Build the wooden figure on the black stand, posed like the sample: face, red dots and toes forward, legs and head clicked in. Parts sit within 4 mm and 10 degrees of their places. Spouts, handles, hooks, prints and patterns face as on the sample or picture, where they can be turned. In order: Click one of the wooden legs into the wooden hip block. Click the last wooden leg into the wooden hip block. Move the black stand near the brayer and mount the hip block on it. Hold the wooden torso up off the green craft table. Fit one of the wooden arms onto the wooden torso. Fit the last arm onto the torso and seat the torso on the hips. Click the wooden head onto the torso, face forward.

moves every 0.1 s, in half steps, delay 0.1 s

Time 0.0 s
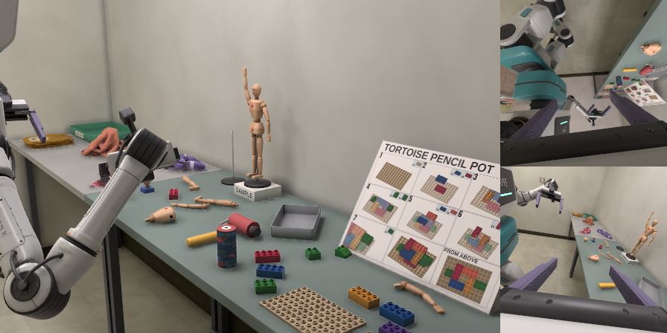C515 R433579547471538588593488535128e410606454 L335577625552550431578506563128e244585643

hold
R500488500496498496500
R502472500489494489500
R504458502484492484500
R506448503480492482500
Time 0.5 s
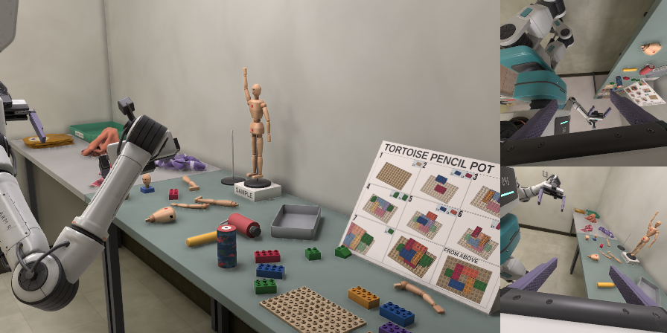C515 R433575548471544585591485539128e414601453 L335577625552550431578506563128e244585643

R506450503480492482500
R506458503484492484500
R504472500491494491500
R502488500
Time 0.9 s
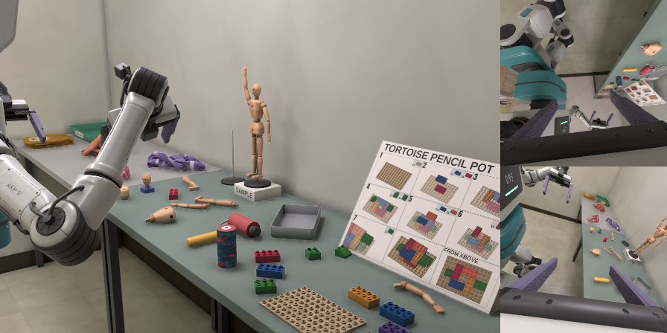C515 R434566548472558577586480546128e426578449 L335577625552550431578506563128e244585643

hold
hold
hold
hold
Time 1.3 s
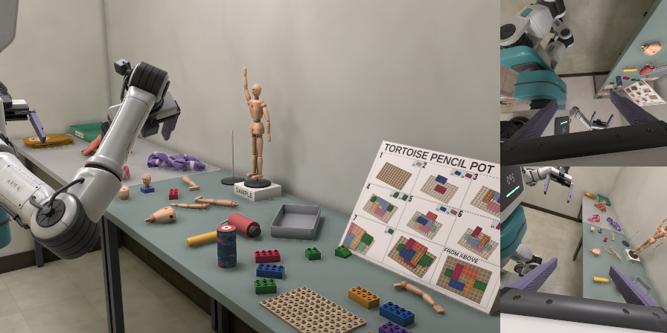C515 R435564548472559576586479547128e427575449 L335577625552550431578506563128e244585643

B501500501
B507500508
B519500521
B532501535
L502502504 B543502548
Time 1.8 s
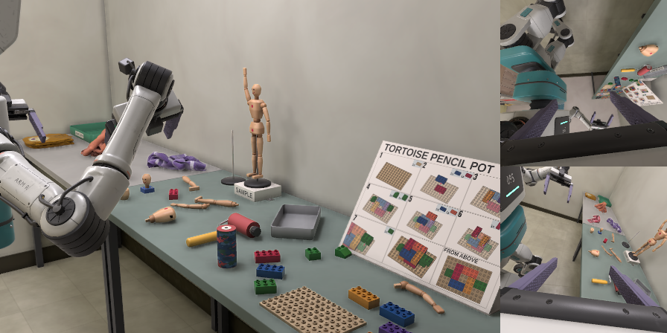C515 R437564553471559575584479549128e432576454 L334577627554550432576505565128e243585643

R500500504 B551503558
R500500504 B558503565
B562504569
B563504570
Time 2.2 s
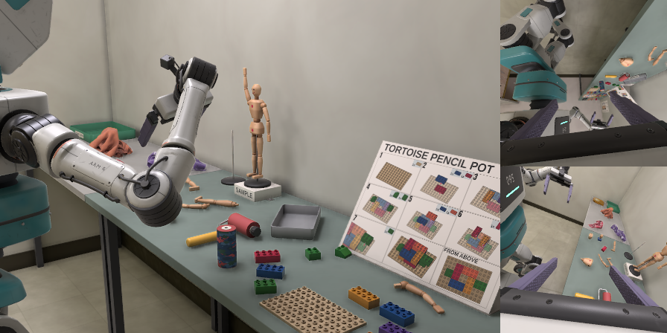C515 R447564589458559569575479563128e459575490 L334577644565550443564505577128e241585644

B561504569
B557504565
B550503558
B542502548
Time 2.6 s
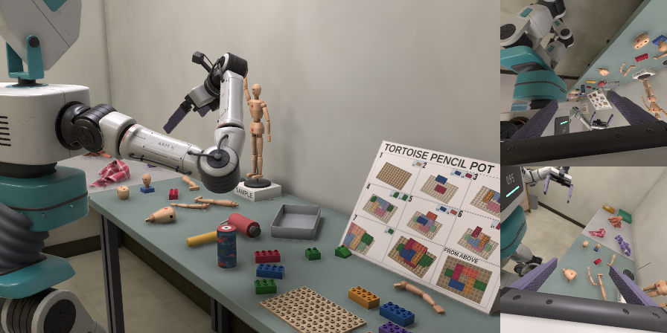C515 R452564635444559558560480578128e484575540 L329577665576550458546506589128e239585645

B532501536
R500498496 B520501522
B507500509
L500498496
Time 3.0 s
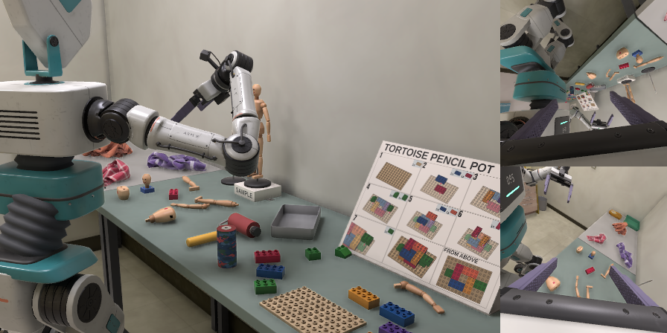C515 R450564660438559551550480584128e493575569 L325577675580549466535506593128e237585645

R500498496
hold
hold
hold
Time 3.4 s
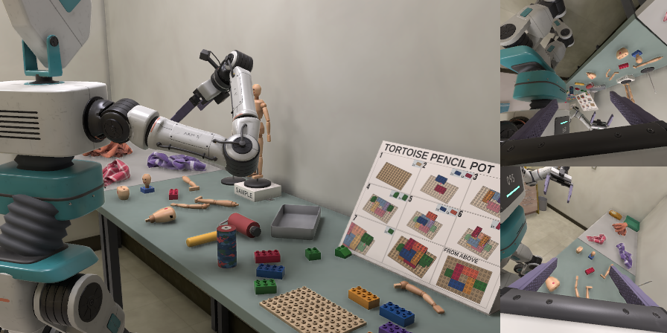C515 R450564659438559552550479584128e493575569 L324577675580550467535506593128e237585644

hold
R498514520498504500460 L511512505500494500460
R495530540494508499460 L525524513500488500460
R494542556492510499460 L532532516500484498460
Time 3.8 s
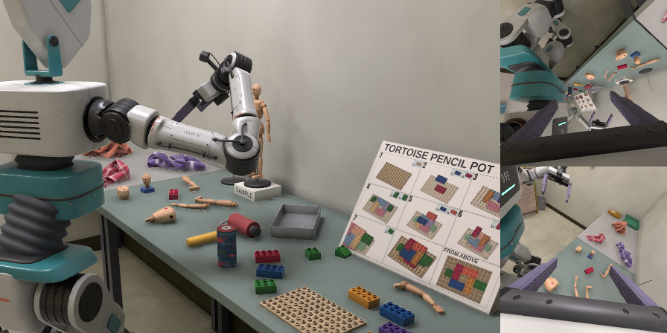C515 R449566662439560552552481583128e493575569 L326579676581550469533506594128e237586644

R495550566492514499460e508474517 L536538518502482498500
R496556574492516499460e505514549 L542544523502478498463
R495560584492516499460e500540572 L547548526502476498500
R492562588492518497479e493548580 L551552528502474498500
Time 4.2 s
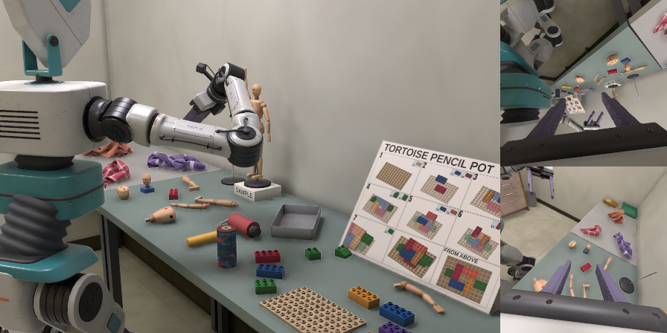C515 R448578677445564553560486579050e495571574 L335588680585549482518504598083e239591640

R490562585490518497500e489542579 L551554528502472498500
R492564586490518499500e485536577 L551556528502472498500
R492564586490518499500e480534574 L551554530502472498500
R492564586490518497500e476532574 L551554530502472498500
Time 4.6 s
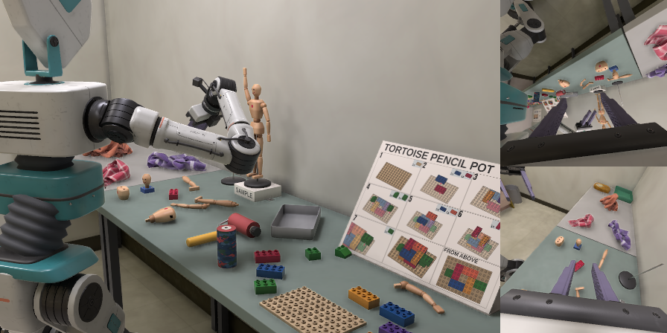C515 R446592696452569555569491572040e493580592 L347600686588548500498503600083e241597636

R493564584490518497500 L551554528502472498500
R493564584490520497500 L549554528502472498500
R492562586492520497500 L549554530502474498500
R492564586492518499500 L549554530502474498500
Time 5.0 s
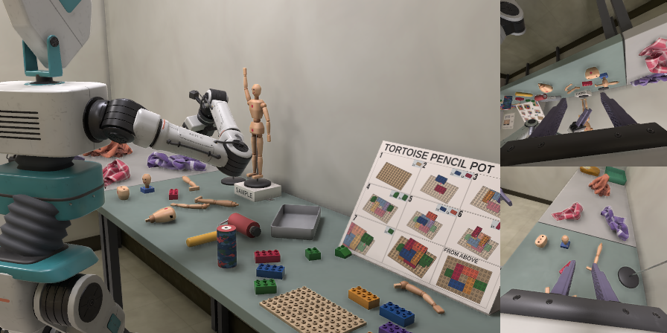C515 R444606714461574554578495563040e487586608 L358612693586546519478501597083e244602634

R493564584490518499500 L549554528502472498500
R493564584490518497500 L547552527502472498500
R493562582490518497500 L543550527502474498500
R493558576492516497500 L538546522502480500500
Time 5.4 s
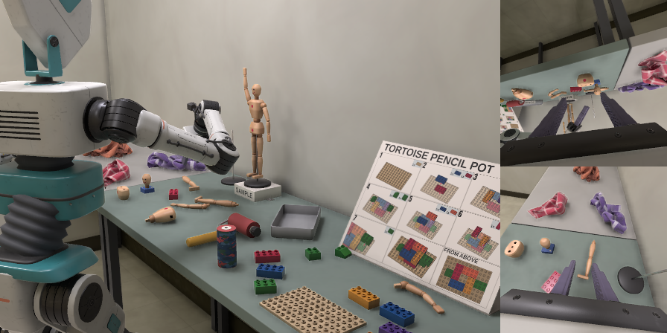C515 R443620732469579553585498553040e477589624 L369623699582544537459500591083e255615631

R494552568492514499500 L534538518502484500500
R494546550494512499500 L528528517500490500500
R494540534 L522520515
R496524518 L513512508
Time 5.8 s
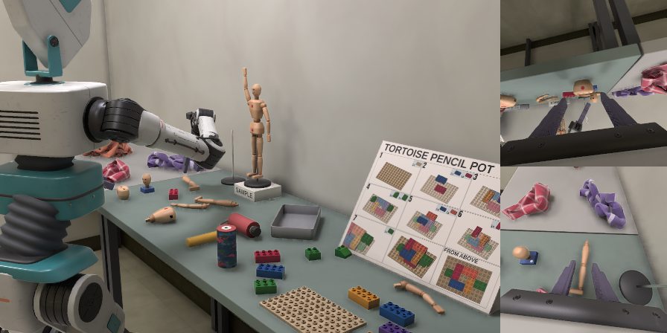C515 R441631745474582551589501545040e467588636 L376631703578544545450500587083e269624625

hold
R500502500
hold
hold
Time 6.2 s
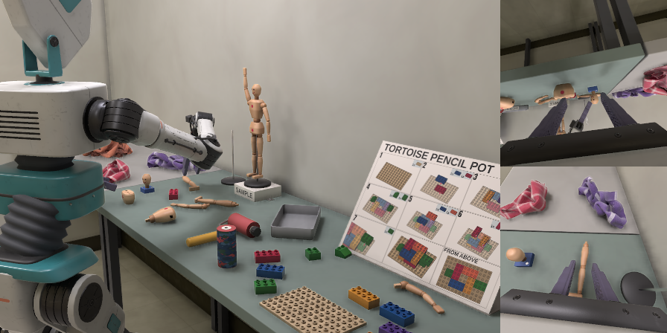C515 R441633746474582551589500545040e465588637 L377632703578544545450500587083e270625626

L500500500
L502500498
L510500485
L518500470
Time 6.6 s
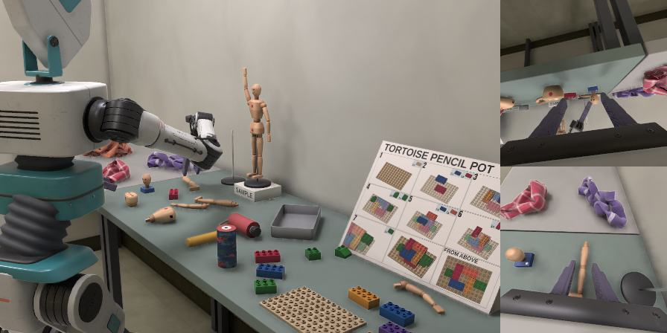C515 R441633746474582551590500545040e465589637 L377632703578544545450500587083e271625626

L523500458
L525500455
L523498460
L518500470
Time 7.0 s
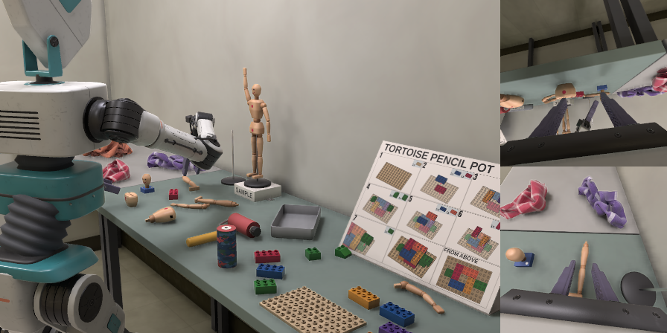C515 R441633746474582551590500545040e465589637 L382632695578544545450500587083e275627619

L510500483
hold
hold
hold
L500494482498504498500
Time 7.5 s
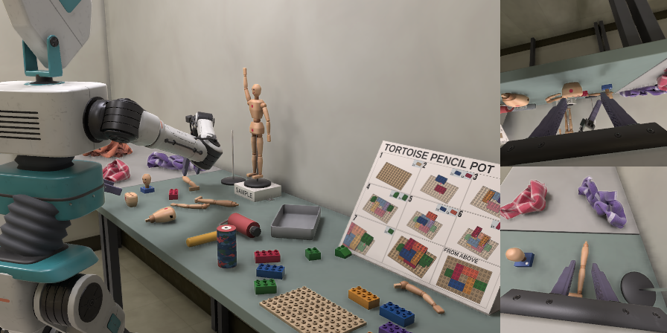C515 R441633746474582551590500545040e465588637 L384631691578544545450500587083e277628615

L502490466498508498500
L516498466500502500500
L527510475502496502500
L522508486
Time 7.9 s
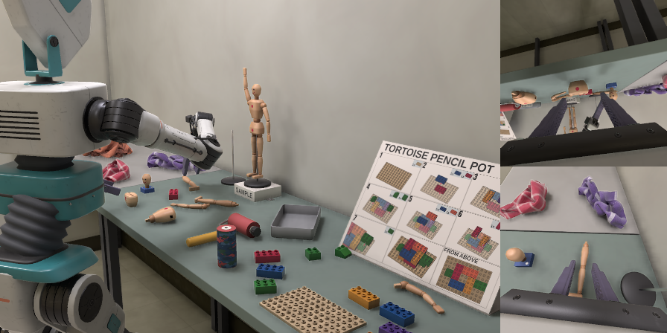C515 R441633746474582551590500545040e465588637 L384630686579544542453501588083e277628613

hold
R500500500
hold
R500502500 L504502500500500498500
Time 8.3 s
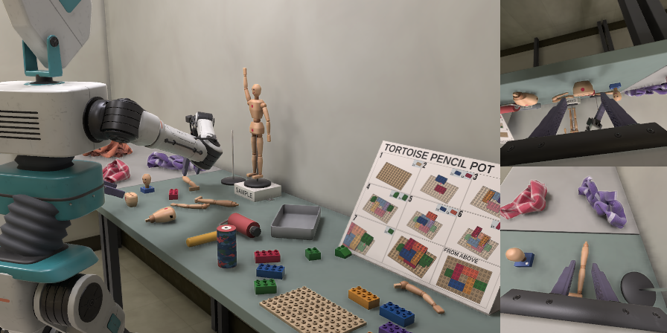C515 R441633746474582551590500545040e465588637 L388632684578544544451500587083e281628610

R498514504500502500500 L513510506505500491500e506496481
R495526509 L523520513510500483500e509496471
R495532509 L526526517510498485500e517500478
R495530509500500498500 L530526520505498489500e527506489
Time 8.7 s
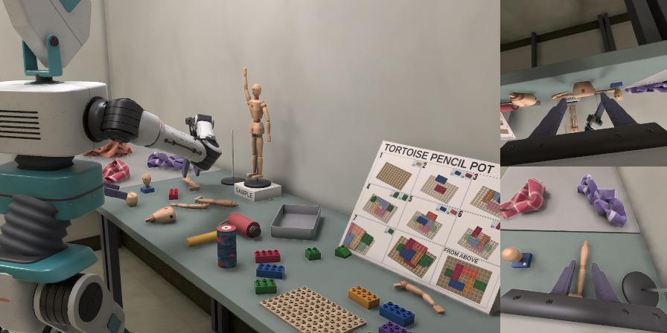C515 R440636747475582552590500544040e463589638 L391634685581537546451500587083e282628606

R497526508 L530520518503500492500e532508498
R497522508500500500460 L524514515502500496460e523508511
R497516506 L519512510500500500460
R498512504 L513508508500500500460
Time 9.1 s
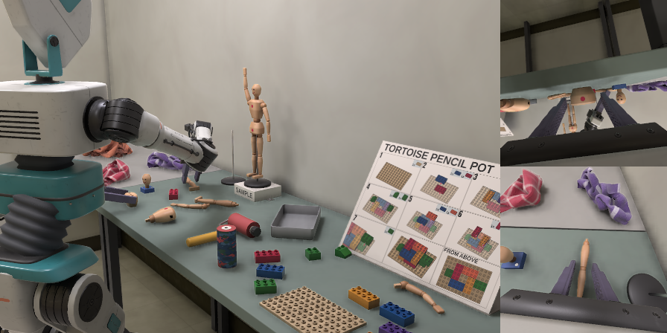C515 R440642749475582552590500544040e461590639 L397639689583530547450500587083e287630606

L507504505
hold
R500504500 L500502500500500502460
L500502500500500502490
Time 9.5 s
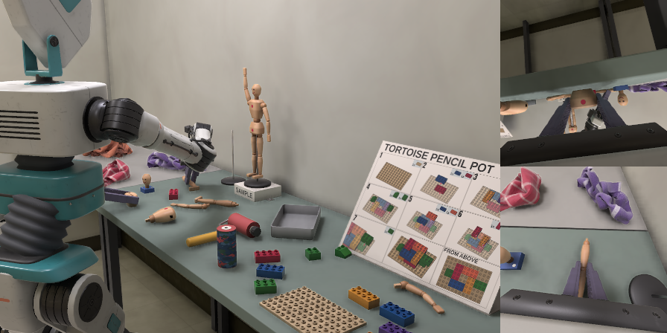C515 R439643750475582552590500544015e460591640 L399640690583530547450500587060e289630607

L500502500500500500490
L500502500500500500490
hold
hold
